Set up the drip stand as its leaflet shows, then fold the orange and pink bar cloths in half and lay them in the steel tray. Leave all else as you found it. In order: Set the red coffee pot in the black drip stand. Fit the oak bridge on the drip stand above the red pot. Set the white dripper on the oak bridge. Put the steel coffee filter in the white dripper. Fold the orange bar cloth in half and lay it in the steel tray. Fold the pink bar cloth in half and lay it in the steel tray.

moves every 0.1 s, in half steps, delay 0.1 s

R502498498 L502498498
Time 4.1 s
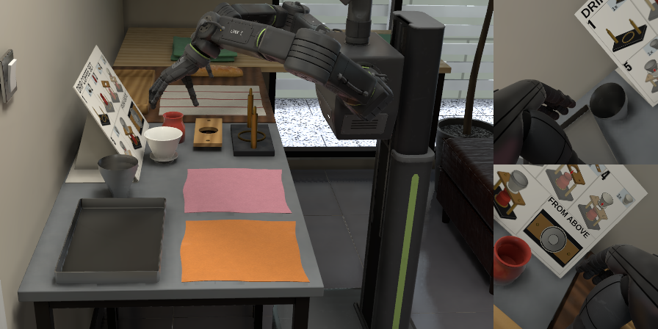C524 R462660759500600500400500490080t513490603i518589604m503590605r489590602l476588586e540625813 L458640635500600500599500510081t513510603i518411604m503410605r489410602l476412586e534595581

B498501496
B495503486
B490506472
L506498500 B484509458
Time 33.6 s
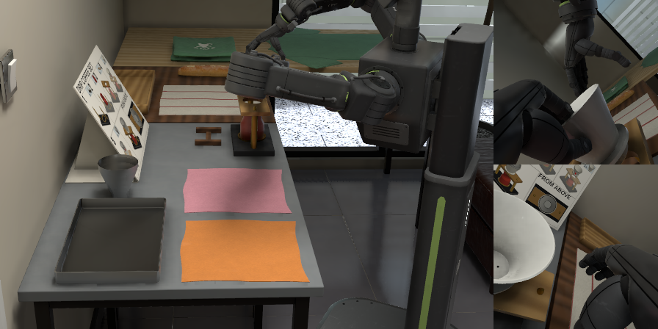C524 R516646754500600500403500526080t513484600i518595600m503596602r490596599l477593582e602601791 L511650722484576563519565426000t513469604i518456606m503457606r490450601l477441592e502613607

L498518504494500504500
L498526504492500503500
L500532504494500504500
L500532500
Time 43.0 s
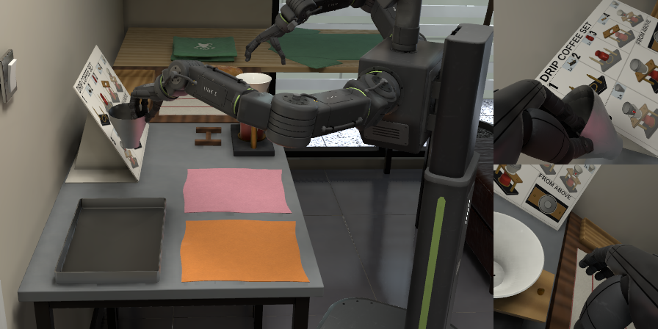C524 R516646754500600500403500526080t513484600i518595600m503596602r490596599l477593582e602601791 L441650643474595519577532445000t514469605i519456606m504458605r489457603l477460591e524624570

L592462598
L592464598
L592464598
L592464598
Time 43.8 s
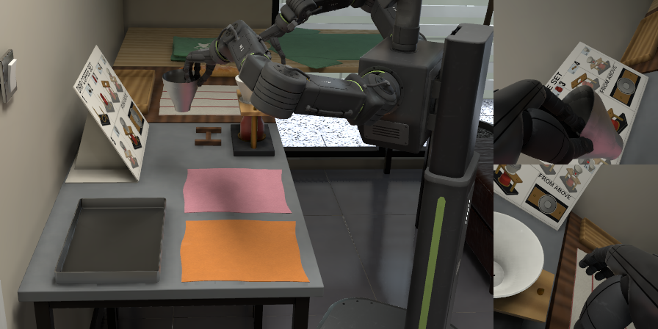C524 R516646754500600500403500526080t513484600i518595600m503596602r490596599l477593582e602601791 L471637676474595519577532445000t514469605i519456606m504458605r489457603l477460591e517611581

L592462598e478430591
L592464596r501505498e483430597
L592464596e491430604
L594462597e505422609
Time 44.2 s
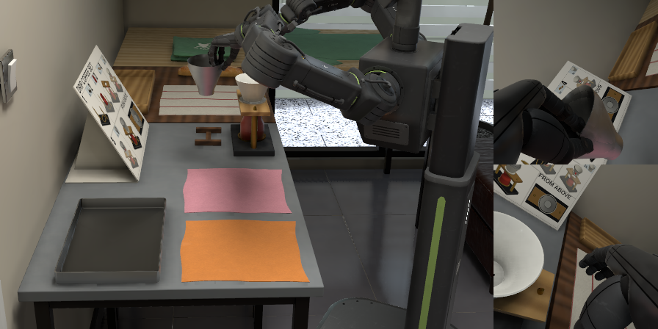C524 R516646754500600500403500526080t513484600i518595600m503596602r490596599l477593582e602601791 L486631693474595519577532445000t514469605i519456606m504458605r489457603l477460591e513599596

L594462597e524412612
L592462596e545404611
L590464596e551416612
L588474594e557426608
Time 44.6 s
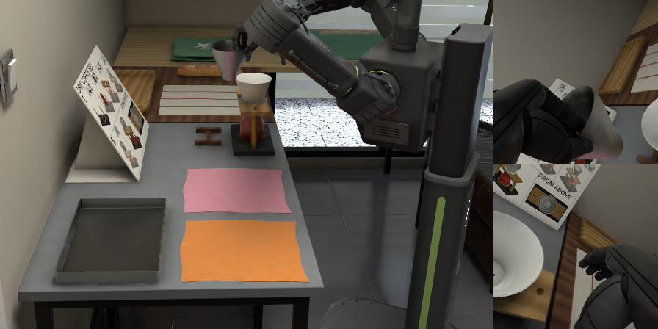C524 R516646755500600500403500526080t513484600i518595600m503596602r490596599l477593582e602601791 L503624712474595518577532445000t514470605i519456606m504458605r490457603l477460591e518581619

L582486586e559442602
L560510560e541464577
L536530532e519488551
L513530511502500500500
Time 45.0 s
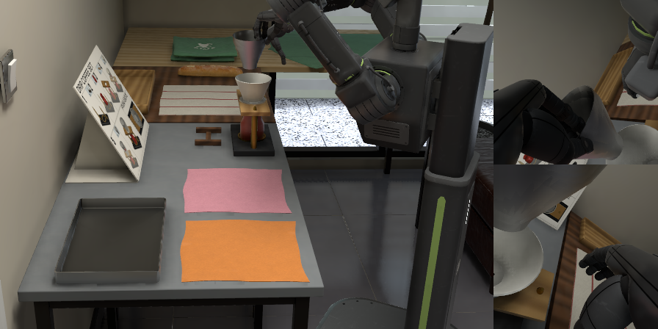C524 R516646755500600500403500526080t513484600i518595600m503596602r490596599l477593582e602601791 L515622725474595518577532445000t514470605i519456606m504458605r490457603l477460591e525573632

L504518500
hold
hold
hold
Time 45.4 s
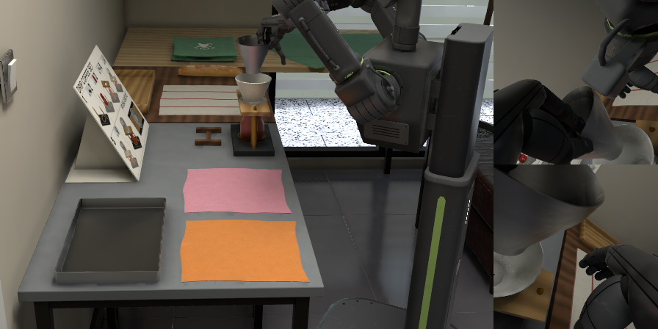C524 R516646755500600500403500526080t513484600i518595600m503596602r490596599l477593582e602601791 L516626727474595519577532445000t514470605i519456606m504458605r490457603l477460591e525573635

hold
hold
L498500494
hold
hold
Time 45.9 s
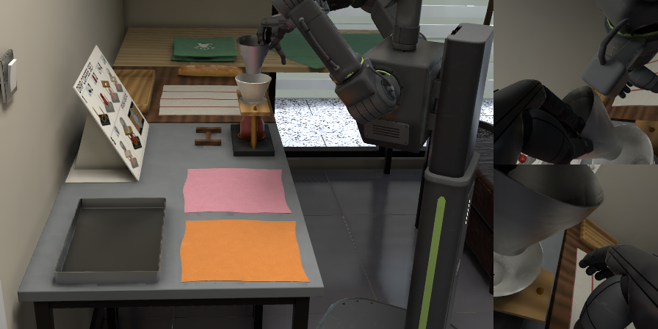C524 R516646755500600500403500526080t513484600i518595600m503596602r490596599l477593582e602601791 L516626727474595519577532445000t514470605i519456606m504458605r490457603l477460591e525573634

hold
Lt498482493r501505497
hold
hold
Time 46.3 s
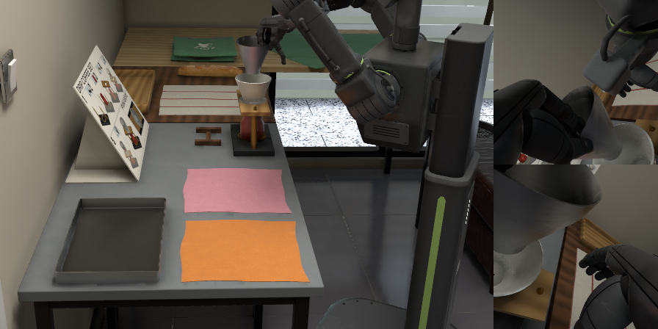C524 R516646755500600500403500526080t513484600i518595600m503596602r490596599l477593582e602601791 L516627727474595519577532445000t514470605i519456606m504459605r490458602l477460591e525574634

L504520500496500502500
L504544502494500502500
L506564504490500501500
L506574506490500501500
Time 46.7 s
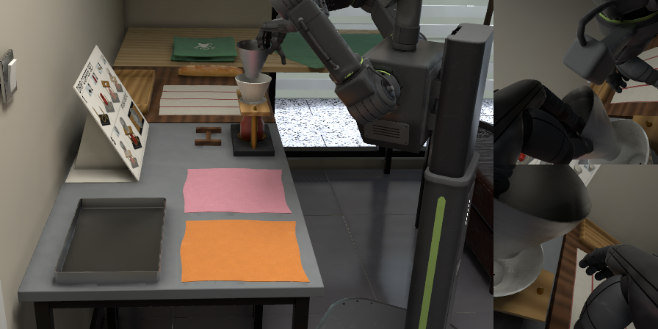C524 R516646755500600500403500526080t513484600i518595600m503596602r490596599l477593582e602601791 L516633727473595516577531444000t514470605i519456606m504459605r490458602l477460591e524575638

L506574504e493516542
L504574500
L502566496
L502558496t498486495i498509497m500502499r500503498
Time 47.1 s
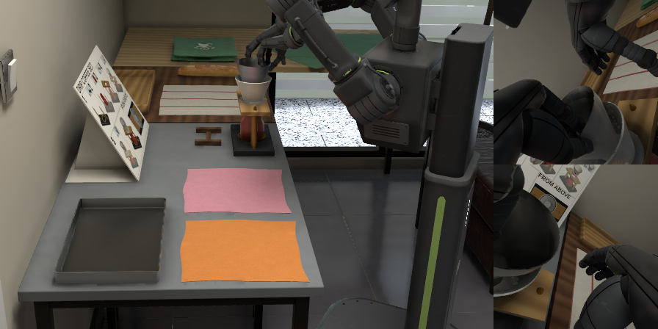C524 R516646755500600500403500526080t513484600i518595600m503596602r490596599l477593582e602601791 L517645728473595513577529443000t514470605i519456606m504459605r490458602l477460591e522578644

L502538496t499495499i499503499m500501500r500501499
L502522498t500501500i501500500m500499500r500499500
L500506498t500501500i501498500l499498500
L500500498t500502500m500498500r500498500l500497500
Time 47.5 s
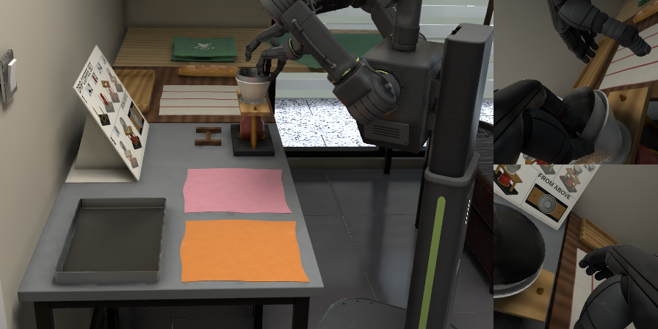C524 R516646755500600500403500526080t513484600i518595600m503596602r490596599l477593582e602601791 L517650728473595513577530443002t514471605i519455606m504458605r490456602l477460591e521580646

Lt500502500i500498500m500497500r500497500
L498498498t500506500i500493500m500492500r500496499l500493500
Lt499512499i499487499m500487500r500491500l499484501
Lt498516499i499487499m500486500r500487500l500483501
